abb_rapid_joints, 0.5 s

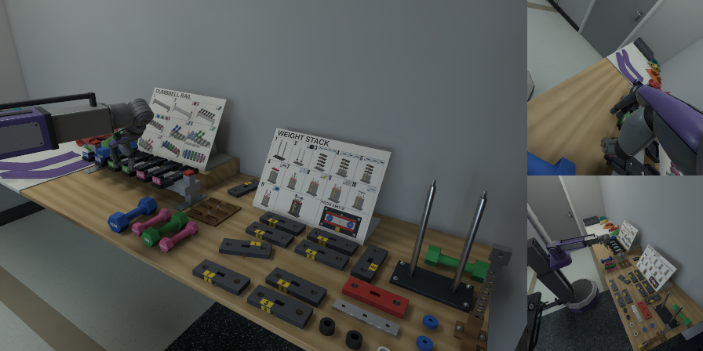R joints 19 90 127 37 -97 -105, 629 -84 163, 7 -1 -100, 5 100 0, 44, tips 15 18 122, 23 77 123, 7 77 123, -9 31 78, -18 33 70. Torso joints 621. Base. Camera -130 -1003 630, 81 41 -41, 46 -89 2
MoveAbsJ [18.8,90.3,126.9,36.6,-96.7,-105.2], vmax, fine, tool0;
g_MoveTo 44.1;
Set_thumb [14.7,18.1,122.1];
Set_index [23.5,77.1,123.1];
Set_middle [6.7,77.3,122.5];
Set_ring [-8.7,31.4,78.3];
Set_little [-18.4,32.5,70.2];
Set_torso [621.3];
Set_base [0.0,0.0,0.0];

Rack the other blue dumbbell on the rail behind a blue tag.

MoveAbsJ [27.8,82.3,125.8,33.0,-99.1,-116.1], vmax, fine, tool0;
Set_thumb [14.2,17.3,122.1];
Set_index [23.4,77.2,123.1];
Set_ring [-9.1,31.7,76.9];
Set_little [-17.5,32.8,71.1];
Set_base [0.0,-0.1,0.0];
